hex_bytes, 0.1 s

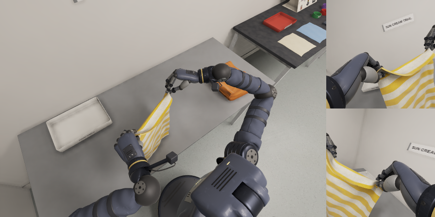R 28 565 433, -61 77 -20, -78 -54 31, 0, tips 14 40 125, 22 52 126, 1 50 126, -12 47 122, -28 49 109. L -105 564 229, -6 77 63, 60 54 -59, 0, tips 16 -42 124, 21 -53 126, 2 -48 126, -12 -47 122, -28 -48 109. Base. Camera 1817, 0 86 52, 100 0 0

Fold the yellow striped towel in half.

7B383885F800800800FFF8008008008008008008008008008008008008008008007BD7C2867800800800FFF800800800800800800800800800800800800800800800800800800
